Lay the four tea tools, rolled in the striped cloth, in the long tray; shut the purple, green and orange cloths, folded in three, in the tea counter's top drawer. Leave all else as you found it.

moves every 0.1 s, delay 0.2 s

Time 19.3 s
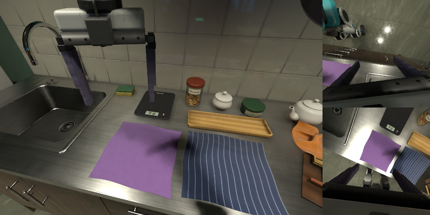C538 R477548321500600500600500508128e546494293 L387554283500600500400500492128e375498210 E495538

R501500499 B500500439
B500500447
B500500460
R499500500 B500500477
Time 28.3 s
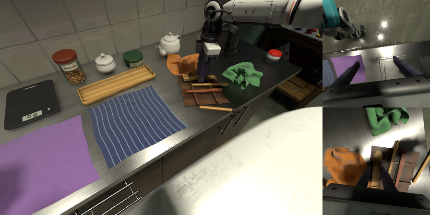C550 R544606385500600500507500400032e591524328 L376549228500600500415500447128e398495157 E468550

hold
R500500500500500500495
hold
hold
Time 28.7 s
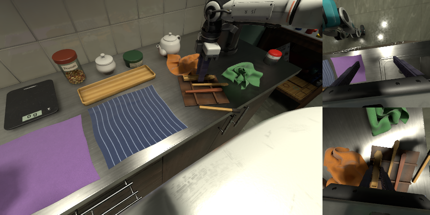C550 R544606385500600500507500400028e591524328 L376549228500600500415500447128e398495157 E468550

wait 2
R500497500
R500492500
R499485499
R497479498
R491477495500499500500
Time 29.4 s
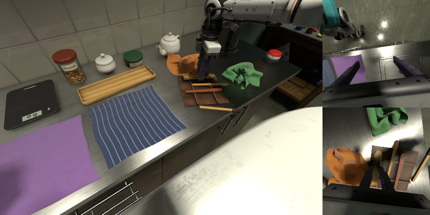C550 R544602385500600500507500400028e592523328 L376549228500600500415500447128e398495157 E468550

R484479490500498500500
R473487483500495499500e491490503
R463495478499492499500e486490505
R458499475499491500500e482492507
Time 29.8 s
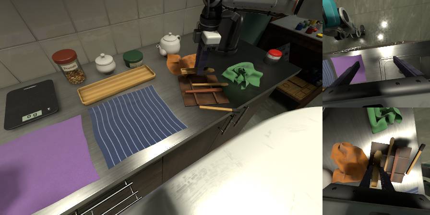C550 R537594380500600500511500401028e590519328 L376549228500600500415500447128e398495157 E468550

R457501474499491501500e481493507
R457501474500491501500
R456501473500491501500
R456502473500491500500
